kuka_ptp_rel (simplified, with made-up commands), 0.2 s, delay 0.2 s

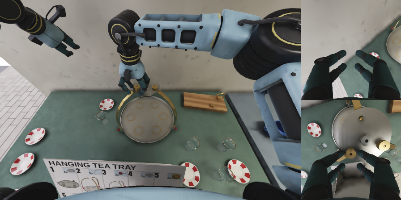R joints 112 3 -99 79 -67 87 -3, 442 62 301, 1 0 -100, -23 -97 0, 31, tips 18 -23 131, 19 23 131, -19 22 131, -19 -22 131. L joints 103 67 -79 103 77 -79 81, 579 327 409, 64 0 -77, -54 -71 -45, 21, tips 19 18 131, 19 -18 131, -19 -18 131, -19 18 131. Torso joints 680. Base. Head 0 52. Camera 129 2 633, 61 0 -79, 0 -100 0

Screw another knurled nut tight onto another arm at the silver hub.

R: PTP_REL {A1 0.11, A2 0.00, A3 -0.07, A4 0.01, A5 0.11, A6 -0.04, A7 -0.04}
R: GRIP(30.2)
L: GRIP(20.7)
